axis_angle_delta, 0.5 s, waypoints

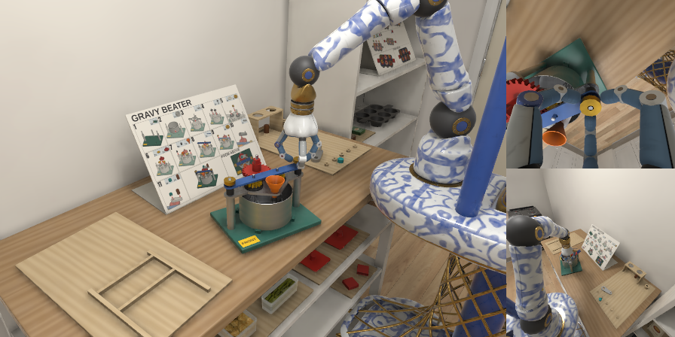R 338 314 1035, 0 0 -100, -97 -24 0, 33, tips 0 -24 133, 21 12 133, -22 12 132. Base. Camera -197 1098 1526, 59 -66 -47, -75 -67 0

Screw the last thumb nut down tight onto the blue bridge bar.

position: 0.0 0.0 0.0; rotation: 0.00 -0.02 1.00 22.4; gripper: 3.3; thumb: 0.0 0.0 0.0; index: 0.0 0.0 0.0; middle: 0.0 0.0 0.0
base: 0.0 0.0 0.0
